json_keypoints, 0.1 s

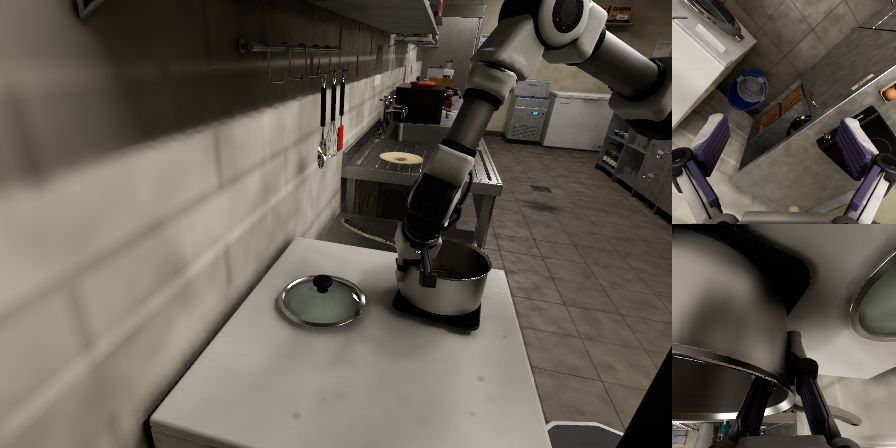R 541 -412 69, -16 -37 -91, 91 -42 1, 5. L 564 248 461, 0 0 -100, 0 100 0, 96. Camera 1008 78 482, -47 -77 -42, -86 50 4
{"right": {"points": [560.5, -367.1, 178.5, 529.4, -406.4, 68.7, 552.2, -417.0, 68.9]}, "left": {"points": [564.4, 247.6, 580.7, 564.1, 305.6, 460.7, 564.1, 189.6, 460.7]}}

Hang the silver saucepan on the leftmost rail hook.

{"right": {"points": [562.7, -366.4, 205.8, 534.4, -407.4, 96.2, 552.6, -415.7, 96.4]}, "left": {"points": [564.8, 247.0, 580.6, 564.6, 305.0, 460.6, 564.6, 189.0, 460.6]}}
